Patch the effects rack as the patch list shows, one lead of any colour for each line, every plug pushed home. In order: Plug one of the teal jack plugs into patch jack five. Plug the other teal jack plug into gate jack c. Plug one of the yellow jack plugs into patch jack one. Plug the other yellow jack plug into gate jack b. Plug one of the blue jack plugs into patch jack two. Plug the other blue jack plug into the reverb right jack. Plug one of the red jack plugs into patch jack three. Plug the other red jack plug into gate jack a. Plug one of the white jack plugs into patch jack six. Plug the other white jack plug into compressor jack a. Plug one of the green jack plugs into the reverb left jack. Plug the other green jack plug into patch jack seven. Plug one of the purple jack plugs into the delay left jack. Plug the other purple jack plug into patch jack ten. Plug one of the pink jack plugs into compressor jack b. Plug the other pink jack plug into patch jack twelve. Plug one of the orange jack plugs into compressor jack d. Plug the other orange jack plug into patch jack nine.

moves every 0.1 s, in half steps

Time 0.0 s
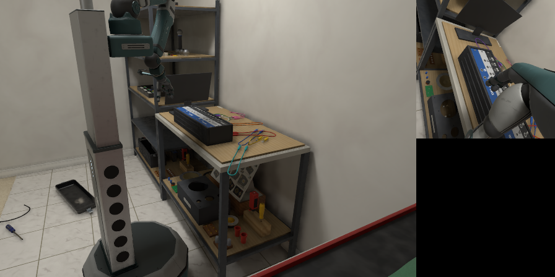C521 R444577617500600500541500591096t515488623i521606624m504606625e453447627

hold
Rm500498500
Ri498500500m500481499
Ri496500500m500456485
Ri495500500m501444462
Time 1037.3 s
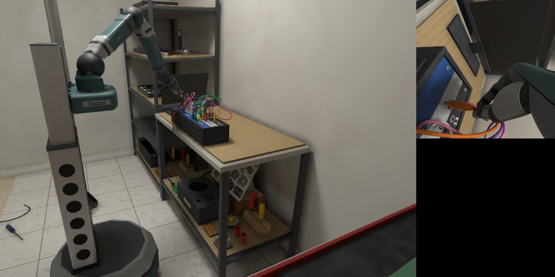C521 R464591685565575512487495599000t515538626i516554626m506544573e412476611

Rt504539479i508462478m500500497
R502504498t504539479m500500497
R502510498m500500497
R502516498m501500497
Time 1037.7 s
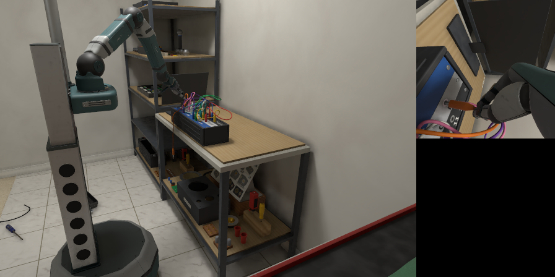C521 R465592685565575513487494599000t516538626i516553626m506544570e412477611

R504520499m501500497
R504524499m500500497
R505526497498502502500m500500497
R507530497m500500497
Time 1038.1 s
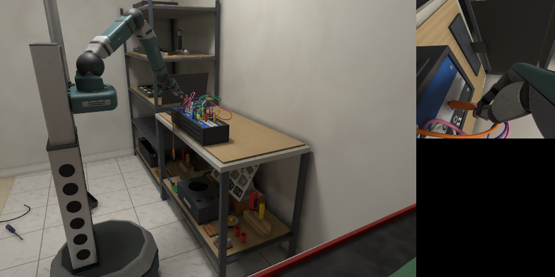C521 R465594685565575513487494599000t516538626i516553626m506544566e413478612

R507530497m500500497
R505532497m500501498
R506536499
R505536497m500501499
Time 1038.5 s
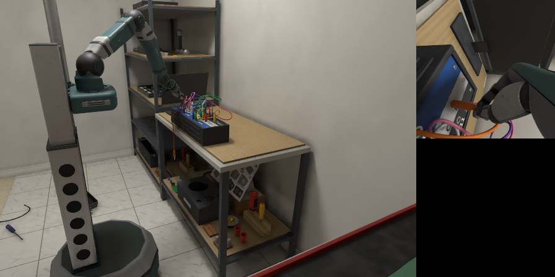C521 R465596685565575513488494599000t516538626i516553626m506545563e414480613

R505534495
R504534493t504535482i507466481
R503532495t503531486i506470485m500500501
R503532497t502526490i505475489
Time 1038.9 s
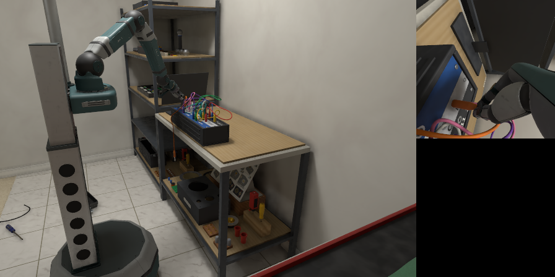C521 R465596685566574513487493599000t515539625i516554626m506545563e414480613

R504532499t502521492i504479492m500499503
R507532497t501515495i503485495m500499503
R509532498t501511497i502489497m500499504
Rm500500504
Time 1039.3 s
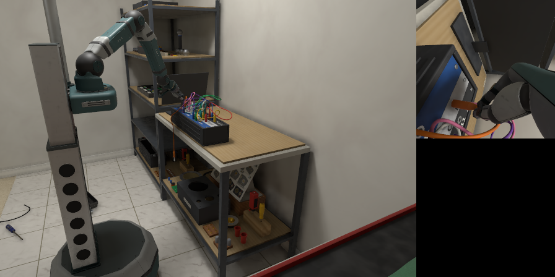C521 R465596685566574513488494599000t515538625i517554626m506544566e414481613

Rt501512496i502488496m500500503
Rt502513496i502487496
Rt502514495i502486495
Rt502515495i503485495
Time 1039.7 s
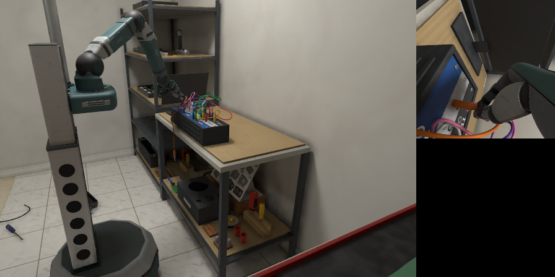C521 R465596685566574513488494599000t514539625i516554626m506544569e414481613

Rt502514495i503485495
Rt502510497i502488496
R507532497m500500501
R502534492
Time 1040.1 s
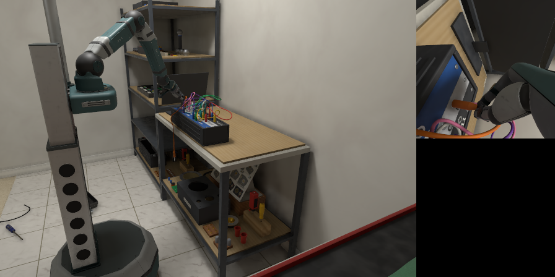C521 R465596685566574513488494599000t513539625i516554626m506544569e414481613

R497534487t502511497
R497538487497500503500t502512496i502487496
R498542489t503513496i502486495
R500542490t504511497
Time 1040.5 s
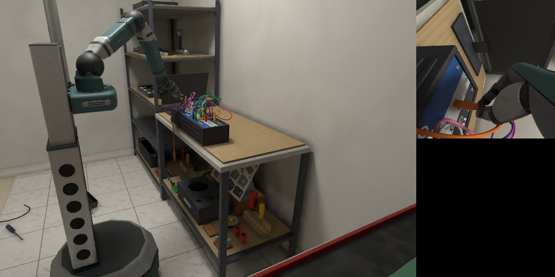C521 R464597684566574514488492599000t510542624i516557627m506544570e414481613

Rt505507498i502486496
Rt508506499i503483495
Rt509507499i503481495
Rt509508498i503480494
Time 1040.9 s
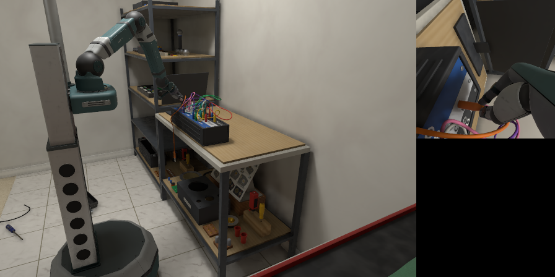C521 R464598684566574514488493599000t507544623i515560627m506544570e414481614

Rt509509498i504479494m500500499
Rt509510497i504478493
hold
R503520495
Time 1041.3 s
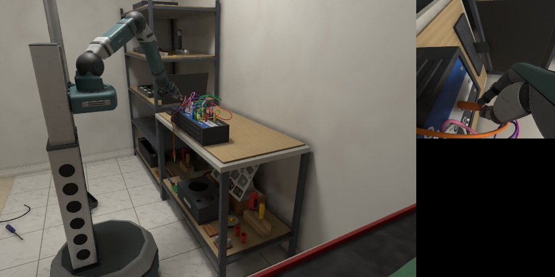C521 R464598684566574514488492599000t507544623i517559628m506544569e414481614

R500504498t509505499i501484495
R500498500t509503500i501486496
Rt508497501i500493498m500500502
R503500497t507491501i499502498m500500504
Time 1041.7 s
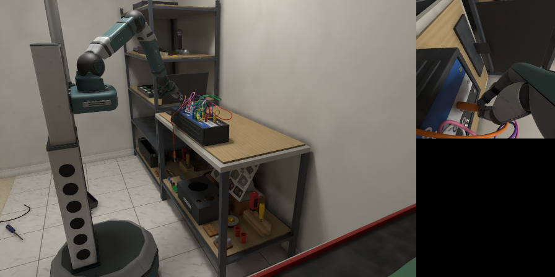C521 R464598684565575513487494599000t511542624i517557627m506544569e413480613

Rt505489501i498506499m500500505
Rt501490501i498506498
Rt500494500i498505498
Rt500498500
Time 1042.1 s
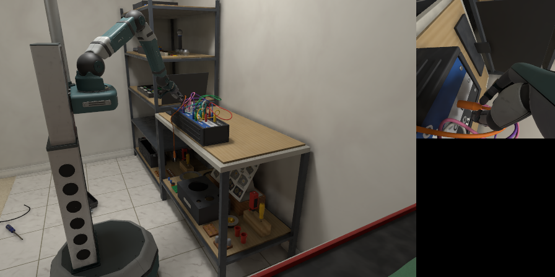C521 R464598684565575512488494599007t515531625i515562625m506544574e413480613

Ri499501500
R498492500i500499501
R495476497
R495472497t500506500i500496501
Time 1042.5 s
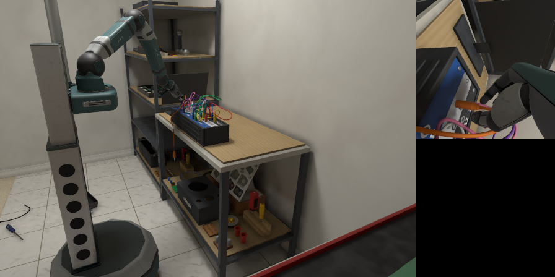C521 R464596684565575512488494599008t515531625i515563625m506544574e413478612

R497484497i501495500
Ri501494500
Rt500505500i501494500
Rt500505500i500495500
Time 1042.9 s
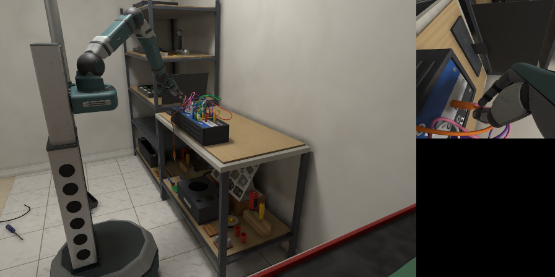C521 R463594684565575512487494599000t515537625i516557626m506544574e412477611

Rt500505500i501494500
R500504500t500502500
R502510500t501510496i502489496m500500499
R504516499t502522491i504477490m500500497
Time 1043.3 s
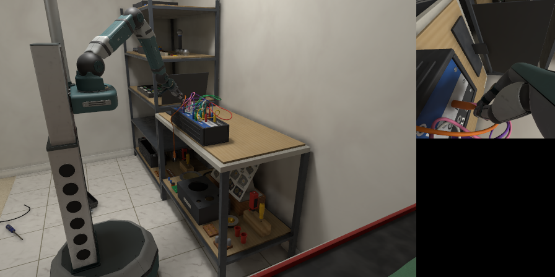C521 R463594684565575512487494599000t515540625i517553626m506544574e412477611

R504516499t504533483i506467481
R504518499t505535481i507466479m500500497
R505522497m500500497
R505526495m500500497
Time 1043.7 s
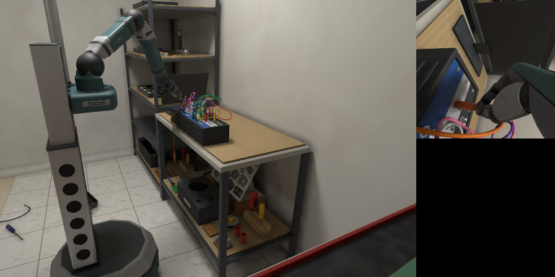C521 R463596684565575513487494599000t513544623i517551625m506544571e413479613

R507530495t507532482m500500497
R507532495m500500497
R510528494m500500497
R513520495498502502500t507529484i507468481m500500497
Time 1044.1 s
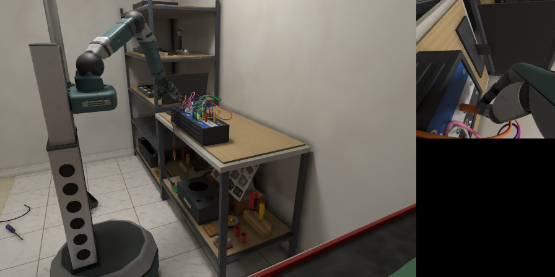C521 R462599684565575513487494599000t511546623i517551625m506544567e413481614

Rt507523489i505473486m500500497
Rt506518492i504477489
R511506496t505514495i503481492
R504500499498500502500t504509497i502486495m500500502
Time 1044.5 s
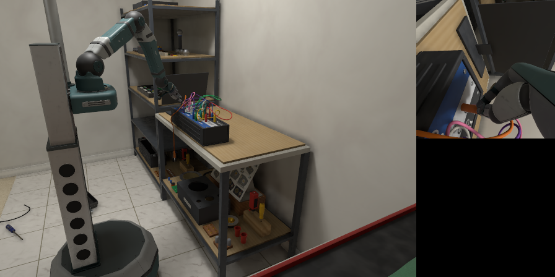C521 R462599684565575513487494599000t512545623i517552626m507544564e413481614

R502498500t504507497i502488495m500500503
R502498500500498500500t503499499i500497498m500500505
Rt502490500i498509500m500499507
R500500498t502488501i498512500m500499507
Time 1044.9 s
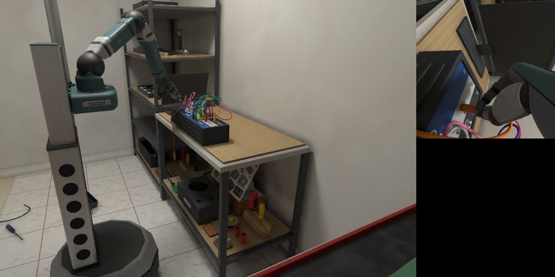C521 R462599684565575513487495599000t514540623i517553625m507544569e413481614

R500500498500500500500m500500505
R500500500
hold
Rt500499500
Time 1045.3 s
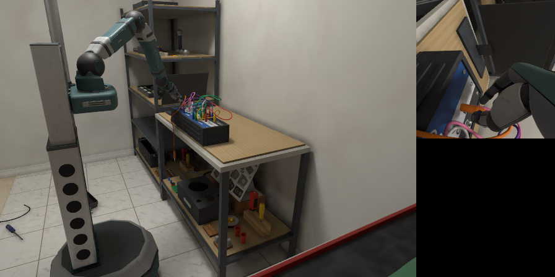C521 R462599684565575513486495599008t515531625i515563626m507544574e413481614

hold
R500500498
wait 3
Rt500505500i501494500
R500498500
Rt500505500i501494500
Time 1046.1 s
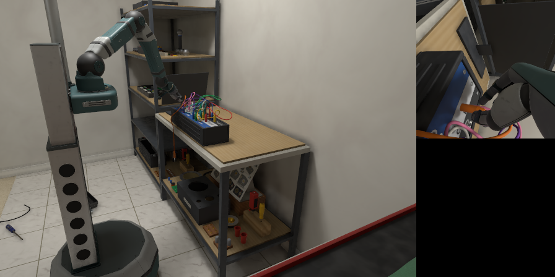C521 R462599684565575513486495599005t515532625i516561626m507544574e413481614

Rt500505500i500494500
Rt500505500i500494500
Rt499505500i500494500
Rt500505500i501495499
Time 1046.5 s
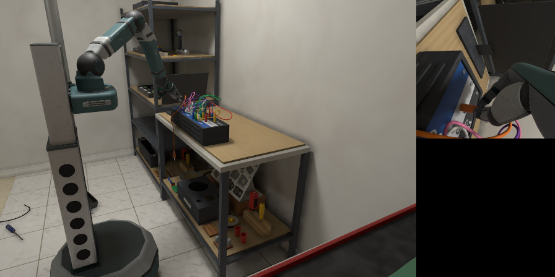C521 R462599684565575513486495599000t515539625i516554626m507544574e413480613

Rt500503499i501495499
R500498500t501508497i502490497m500500499
Rt500504498i500497499
Rt500495499i499507500m499500500
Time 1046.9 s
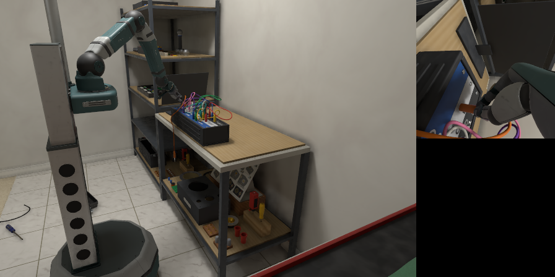C521 R462598684565575513486495599000t515540624i517551625m507544573e413480613

Rt500489500i498516501m500500501
Rt500489500i498513500m500500501
Ri499509500
hold
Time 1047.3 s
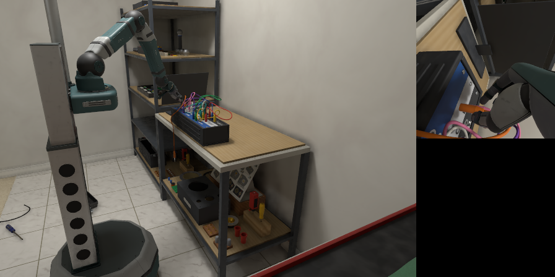C521 R462598684565575513486495599009t515530624i515564626m506544574e413480613

hold
hold
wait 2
R490472498
R482442496500498500500
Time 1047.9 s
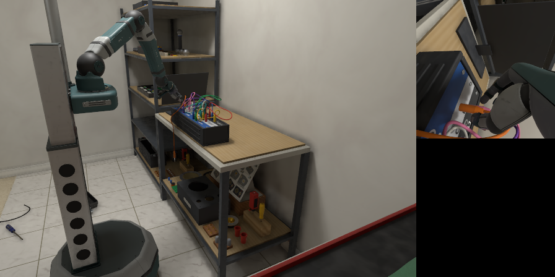C521 R462597684565575513486495599011t515528624i515565626m506544574e412479613

R477420495500496500500
R471420492500496500500
R452436487500494500500
R428456482500490500500t500499500i500501500
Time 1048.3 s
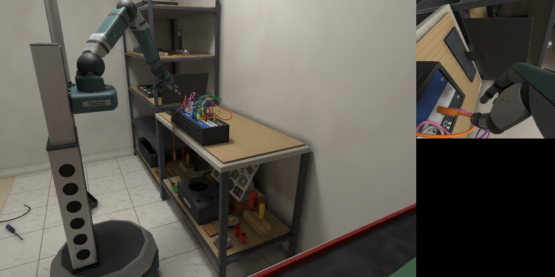C521 R455582682564575515483494598011t515528624i515565626m506544574e405467605

R411478476500488500500
R408496472500486500500
R413524469498486502500
R423550467498488502500
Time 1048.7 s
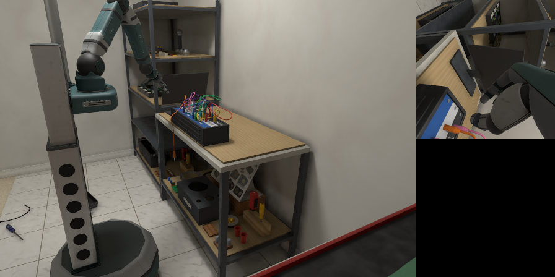C521 R437580677563575521474495596012t515528624i515565626m506544574e398462602

R444576467498492502500
R464592470497496503500
R478602471
R484604472495500503500
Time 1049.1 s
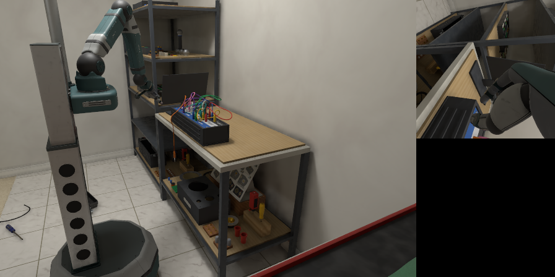C521 R428598670561576522470496595012t515528624i515565626m506544574e399471612

R489606473
R495606474496502501500
R501606478495502503500
R507602479495504503500
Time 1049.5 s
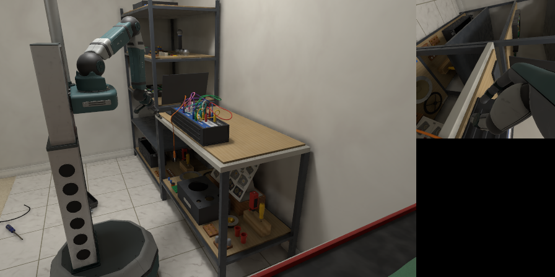C521 R427620665560578519471499596012t515528624i515565626m506544574e405489623

R508600481498504502500
R510598482498504502500
R510596482495504503500
R510594482495504503500
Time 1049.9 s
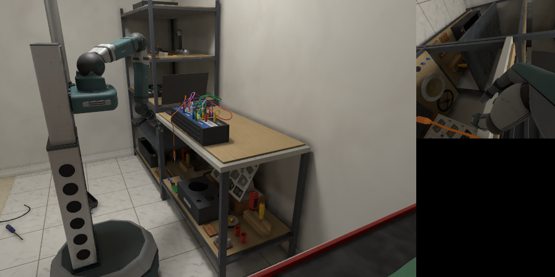C521 R429640661559579515474501597012t515528624i515565626m506544574e410508629

R511592486498504502500
R514588493498504502500
R517580498498504502500
R516570500498504502500
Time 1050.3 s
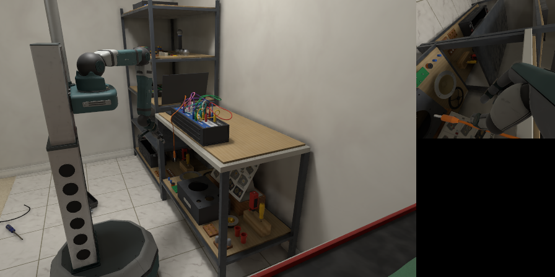C521 R432659659559580511477503597012t515528624i515565626m506544574e413525630

R510544500
R504516501500502502500
hold
hold
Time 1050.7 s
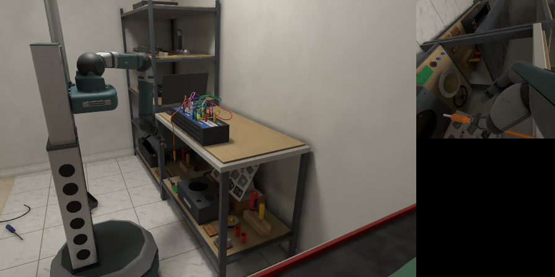C521 R433664659558581510479503598012t515528624i515565626m506544574e414530630

R515522505502502498500
R530546511506506499500
R538560512508508500500
R535554510506508499500
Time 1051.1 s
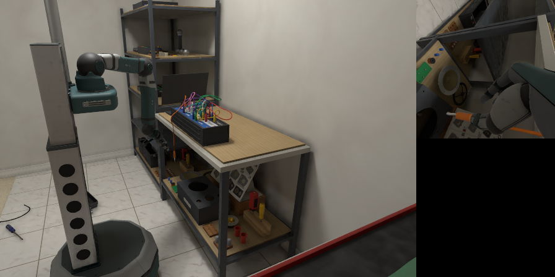C521 R438672661559580510483500598012t515528624i515565626m506544574e416539628

R521532505504504499500
R508512502
hold
hold
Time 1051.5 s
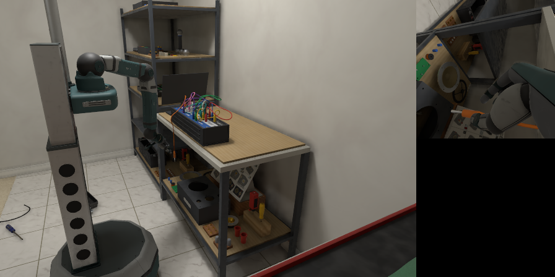C521 R441676662560580511485498599012t515528624i515565626m506544574e417544627

R516510503500502500500
R529518506500504500500
R533522507500506500500
R527518506
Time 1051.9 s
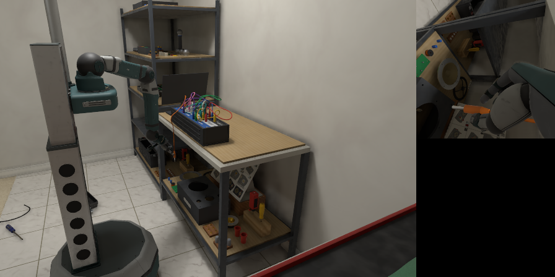C521 R446679663560580509487499599012t515528624i515565626m506544574e418547625

R516512501500502500500
hold
hold
hold
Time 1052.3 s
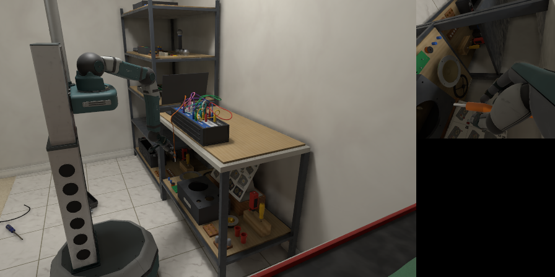C521 R448681663560580508488499599012t515528624i515565626m506544574e419549624

R500498500
R498496498
hold
hold
